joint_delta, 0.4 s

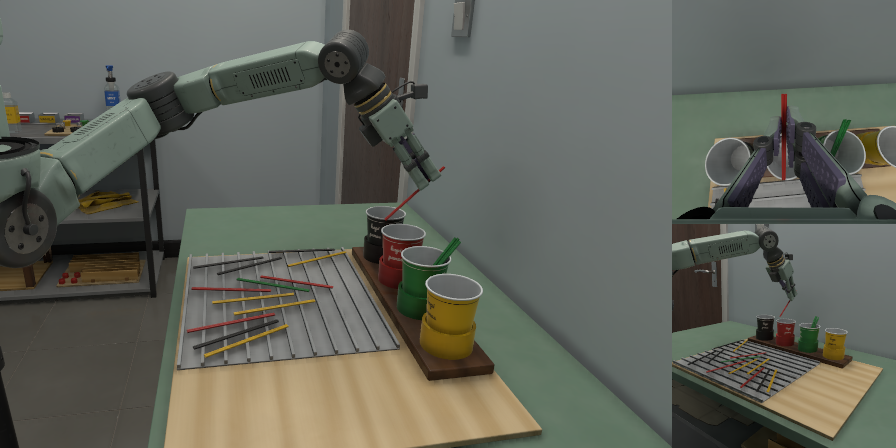R joints -61 109 75 90 89 71 -32, 877 95 229, 62 -6 -78, -6 -100 2, 6. Torso joints 517. Base. Camera 539 -736 455, 20 92 -35, 98 -20 4

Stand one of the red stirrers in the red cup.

R429473564701781381208502 B500500500
